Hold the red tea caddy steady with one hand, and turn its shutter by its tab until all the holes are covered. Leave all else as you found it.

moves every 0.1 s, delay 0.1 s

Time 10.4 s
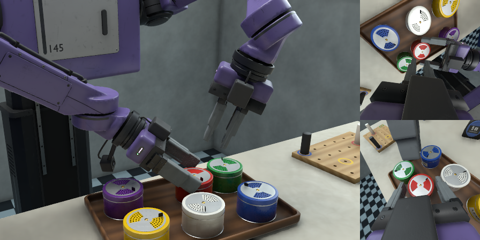C520 R508582411582558498497500400079e404502375 L520565411464593505408464515039e539488490

R472451485 L538476513501500500533e506497514
R464451475 L533482511
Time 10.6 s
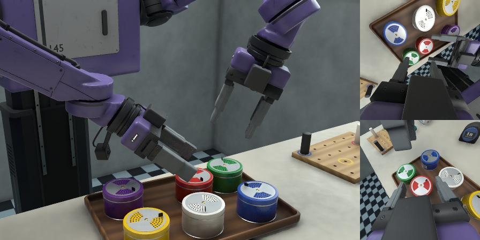C520 R506577410582558498497500400079e401499375 L525561413465593505408464515055e540488491

R459455470 L526487508
R463464472500500500500 L518492506
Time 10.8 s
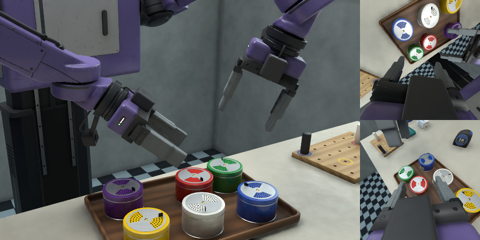C520 R501569407582558498497500400079e392492376 L531558415464593505408464515079e541488493

R471474478 L511495504
R483485486 L506498502
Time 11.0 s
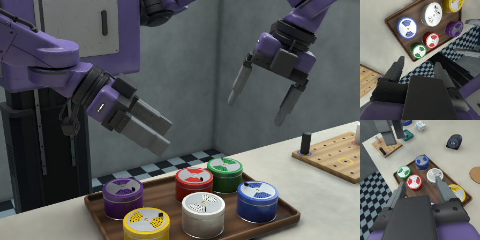C520 R494562402582558498498500400079e382487378 L534556416464593506408464515079e541488494

R492493493
hold
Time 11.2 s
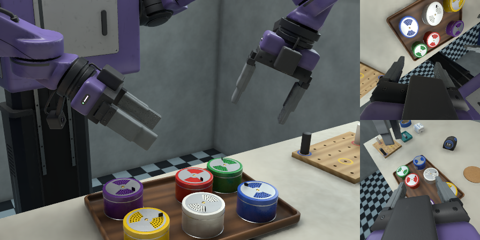C520 R490559399582557498498500400079e375483381 L536555416464593506408464515079e541488494

hold
hold
